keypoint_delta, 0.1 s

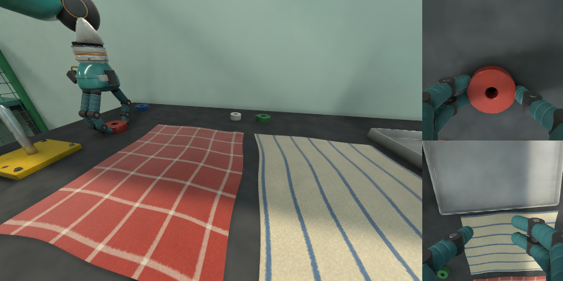R 378 -48 154, 0 100 -1, -26 0 -96, 46, tips 0 -33 145, 12 31 147, -12 31 147. L -263 144 361, 0 100 0, 24 0 97, 49, tips 0 33 145, 12 -33 147, -12 -32 146. Base. Head 14 29. Camera 162, 0 48 88, 100 0 0

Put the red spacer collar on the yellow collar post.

R500500500501500504499500496t500500500i500500500m500501500 L500491500496500486504500514t500483496i500514497m500514497 B500500500
